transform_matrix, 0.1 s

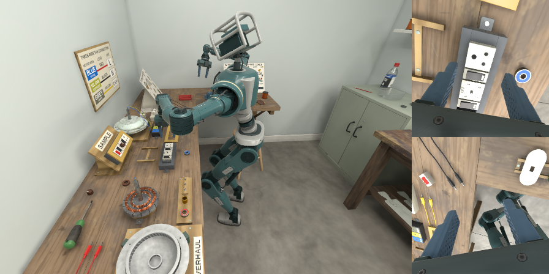R 359 -424 254, 10 27 -96, -73 -63 -25, 59. L 347 294 111, -1 1 -100, -94 -34 0, 59. Base. Camera -108 1091 675, 23 -81 -54, -96 -28 0
right matrix: 0.673 -0.733 0.095 0.359 -0.727 -0.633 0.266 -0.424 -0.135 -0.248 -0.959 0.254; gripper: 0.059
left matrix: 0.343 -0.939 -0.006 0.347 -0.939 -0.343 0.006 0.294 -0.007 0.004 -1.000 0.111; gripper: 0.059
base: 0.000 0.000 0.000

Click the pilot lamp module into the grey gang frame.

right matrix: 0.479 -0.872 0.106 0.373 -0.840 -0.419 0.345 -0.429 -0.257 -0.254 -0.933 0.216
left matrix: 0.343 -0.939 -0.006 0.347 -0.939 -0.343 0.009 0.294 -0.010 0.003 -1.000 0.111
